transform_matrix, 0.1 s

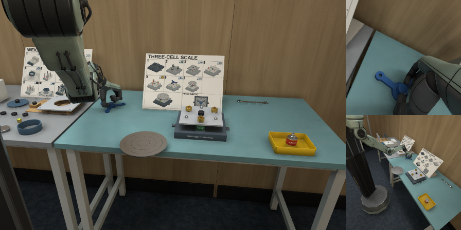R 381 697 862, 4 2 -100, 89 45 4, 17, tips 22 31 129, 23 81 130, 8 53 89, -13 48 80. Base. Camera 19 -536 1405, 47 77 -44, 86 -52 0
matrix: -0.450 0.892 0.038 0.381 0.893 0.450 0.016 0.697 -0.002 0.041 -0.999 0.862; gripper: 0.017; thumb: 0.022 0.031 0.129; index: 0.023 0.081 0.130; middle: 0.008 0.053 0.089; ring: -0.013 0.048 0.080
base: 0.000 0.000 0.000

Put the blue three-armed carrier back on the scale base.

matrix: -0.450 0.892 0.039 0.382 0.893 0.450 0.020 0.697 0.000 0.043 -0.999 0.858; gripper: 0.011; thumb: 0.022 0.033 0.129; index: 0.024 0.078 0.130; middle: 0.007 0.053 0.089; ring: -0.014 0.048 0.080
